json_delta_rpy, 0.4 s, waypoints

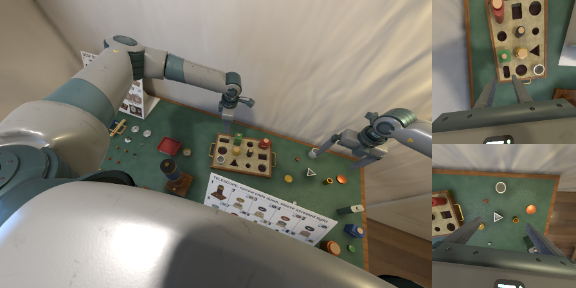R 556 -362 178, 0 0 -100, -14 -99 0, 128. L 585 128 150, 1 0 -100, -99 -17 0, 45. Base. Camera 119 21 812, 46 17 -87, 34 -94 0

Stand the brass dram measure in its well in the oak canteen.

{"right": {"position": {"x": -25.9, "y": -43.2, "z": -50.2}, "rotation": {"roll": -0.1, "pitch": 0.0, "yaw": 0.0}}, "left": {"position": {"x": -14.9, "y": 117.9, "z": 14.2}, "rotation": {"roll": 0.2, "pitch": 0.3, "yaw": 0.0}}, "base": {"forward": 0.0, "left": 0.1, "turn_left": 0.0}}
